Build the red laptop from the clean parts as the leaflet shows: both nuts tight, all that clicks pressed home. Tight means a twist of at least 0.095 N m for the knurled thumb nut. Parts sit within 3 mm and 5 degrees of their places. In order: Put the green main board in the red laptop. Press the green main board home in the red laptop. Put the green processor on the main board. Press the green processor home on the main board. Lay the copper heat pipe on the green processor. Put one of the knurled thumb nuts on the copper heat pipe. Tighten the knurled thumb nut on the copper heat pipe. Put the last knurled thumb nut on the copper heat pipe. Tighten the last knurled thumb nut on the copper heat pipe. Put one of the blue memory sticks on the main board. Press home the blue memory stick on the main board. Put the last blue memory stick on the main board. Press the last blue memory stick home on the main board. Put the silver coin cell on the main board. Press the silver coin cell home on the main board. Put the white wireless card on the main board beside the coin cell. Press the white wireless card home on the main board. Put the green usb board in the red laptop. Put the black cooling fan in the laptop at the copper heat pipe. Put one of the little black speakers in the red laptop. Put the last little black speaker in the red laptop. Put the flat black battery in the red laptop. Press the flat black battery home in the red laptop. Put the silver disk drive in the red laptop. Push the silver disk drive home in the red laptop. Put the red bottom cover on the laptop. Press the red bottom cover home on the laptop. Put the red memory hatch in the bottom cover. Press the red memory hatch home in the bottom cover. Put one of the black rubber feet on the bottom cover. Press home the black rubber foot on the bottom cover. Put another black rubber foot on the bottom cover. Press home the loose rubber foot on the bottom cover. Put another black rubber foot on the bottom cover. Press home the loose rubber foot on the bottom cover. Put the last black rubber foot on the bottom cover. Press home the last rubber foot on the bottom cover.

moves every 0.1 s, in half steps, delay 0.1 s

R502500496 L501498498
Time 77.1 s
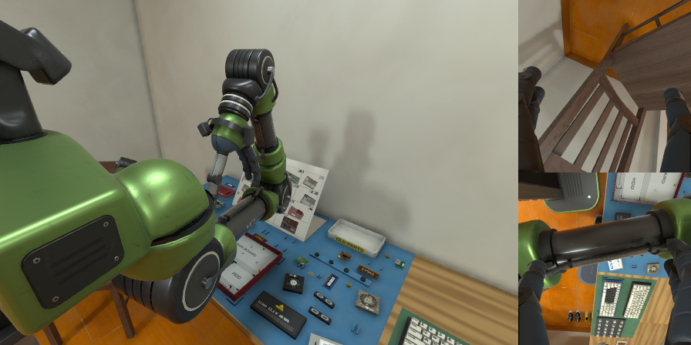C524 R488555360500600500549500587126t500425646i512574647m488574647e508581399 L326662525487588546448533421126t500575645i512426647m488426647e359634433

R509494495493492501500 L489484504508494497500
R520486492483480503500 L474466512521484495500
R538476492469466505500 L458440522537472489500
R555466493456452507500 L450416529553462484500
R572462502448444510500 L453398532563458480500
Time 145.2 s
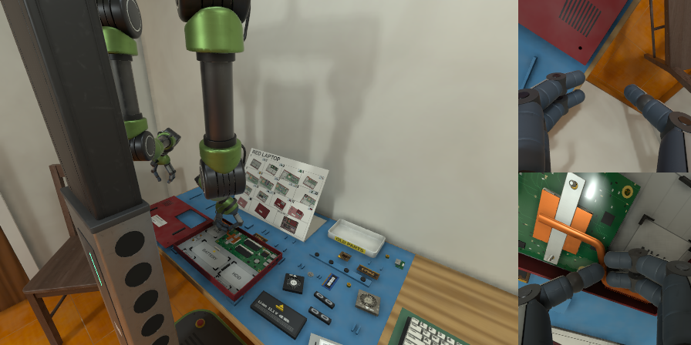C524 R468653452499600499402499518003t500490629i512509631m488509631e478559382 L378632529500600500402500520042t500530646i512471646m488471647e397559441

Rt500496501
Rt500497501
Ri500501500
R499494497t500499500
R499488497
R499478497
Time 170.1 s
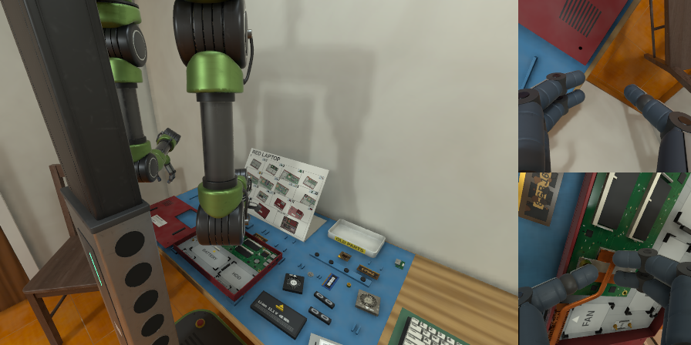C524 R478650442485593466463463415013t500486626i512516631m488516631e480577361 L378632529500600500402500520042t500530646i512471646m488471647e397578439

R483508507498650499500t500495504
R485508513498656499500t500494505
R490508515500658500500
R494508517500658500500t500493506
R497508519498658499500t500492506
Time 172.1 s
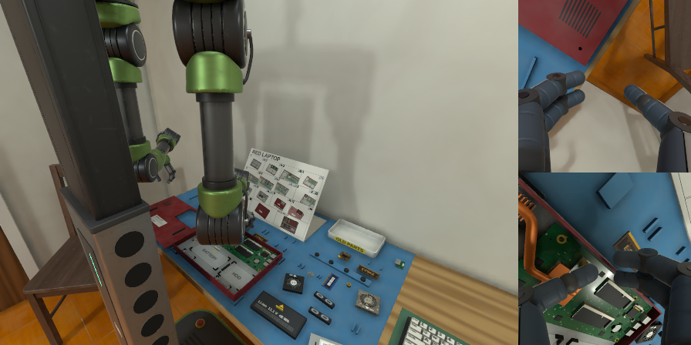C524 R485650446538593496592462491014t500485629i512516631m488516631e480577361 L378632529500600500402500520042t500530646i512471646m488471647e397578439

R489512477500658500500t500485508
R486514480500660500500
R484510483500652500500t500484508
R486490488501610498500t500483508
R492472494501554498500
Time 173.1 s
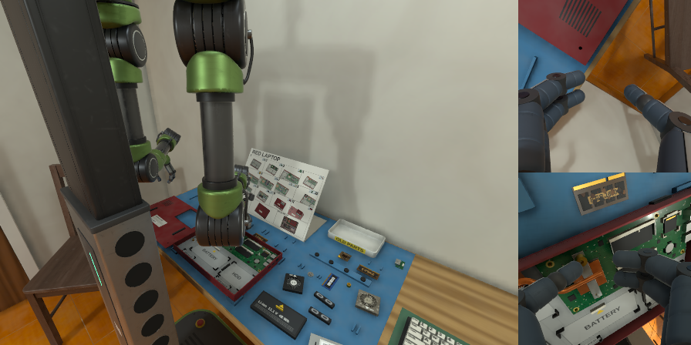C524 R484645442528593475569462438030t500469636i512516631m488516631e480577360 L378632529500600500402500520042t500530646i512471646m488471647e397578439

R505500521500342500500t500512495
R498500521499344502500t500506497
R494500521499344502500
R490500520499344502500
R487500518499342502500
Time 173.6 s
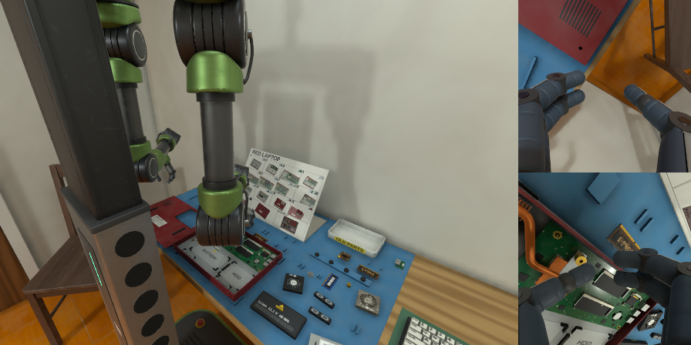C524 R485645448534592518582462543016t500483630i512516631m488516631e480577360 L378632529500600500402500520042t500530646i512471646m488471647e397578439

R482500514499342502500
R479500507499342502500
R477500502499344502500
R477500497500344500500
R479500494500344500500
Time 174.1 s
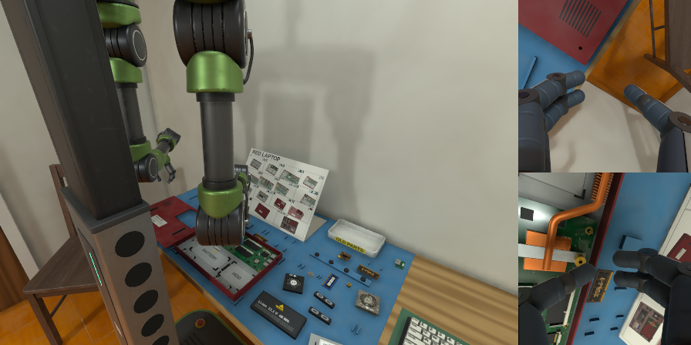C524 R480645451499592538498462592016t500483630i512516631m488516631e480577360 L378632529500600500402500520042t500530646i512471646m488471647e397578439

R478500489498342499500
R480500486498342499500
R485500481498342499500
R488500479500342500500
R494498477501342498500
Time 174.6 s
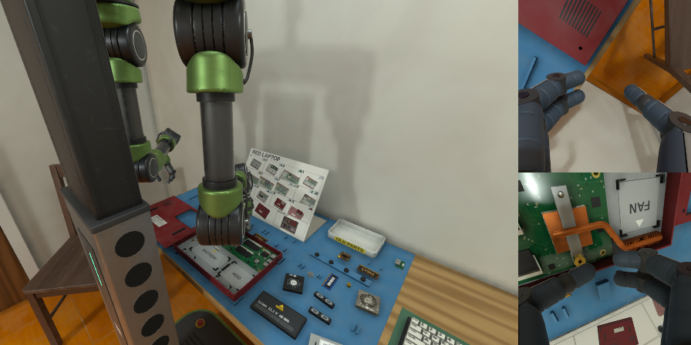C524 R475645448465592516416462539016t500483630i512516631m488516631e480577360 L378632529500600500402500520042t500530646i512471646m488471647e397578439

R499498475501344498500
R503498475501344498500
R509500478501344498500
R512500479501342498500
R517504484500342500500
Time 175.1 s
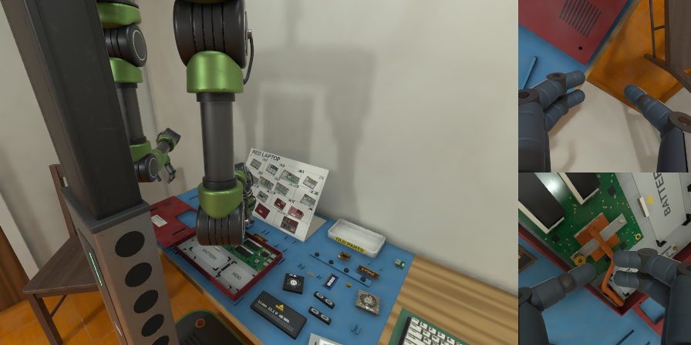C524 R476645443468592480422462451016t500483630i512516631m488516631e480577360 L378632529500600500402500520042t500530646i512471646m488471647e397578439

R518506486502350501500
R515504492503392499500
R511502496503440499500
hold
hold
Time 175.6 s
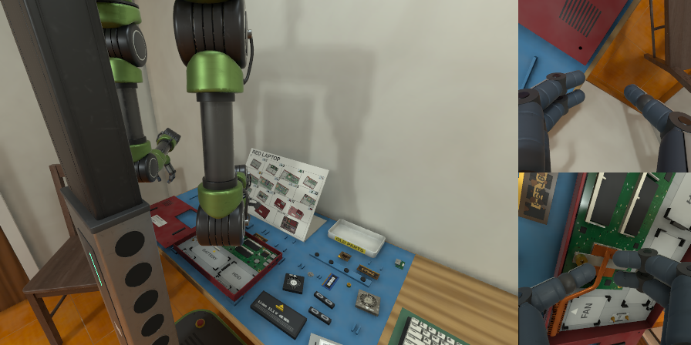C524 R479646441492593463480462409016t500483630i512516631m488516631e480577360 L378632529500600500402500520042t500530646i512471646m488471647e397578439

hold
hold
R499510497
R499520497
R499528497
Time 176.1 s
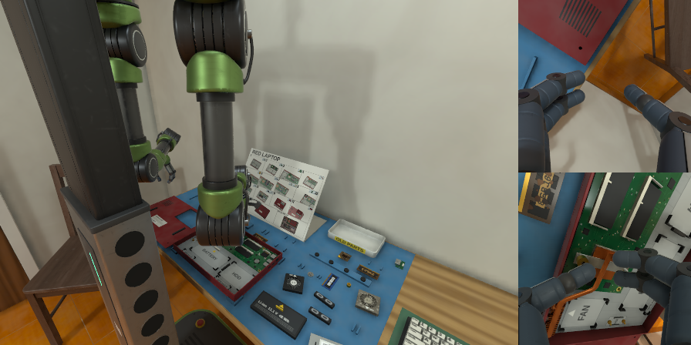C524 R479648441493593463482462409016t500483630i512516631m488516631e480577360 L378632529500600500402500520042t500530646i512471646m488471647e397578439

R498528499500508500500
R495520502500550500500
R488514501500596500500
R485510504500632500500
R483508507500650500500t500496504
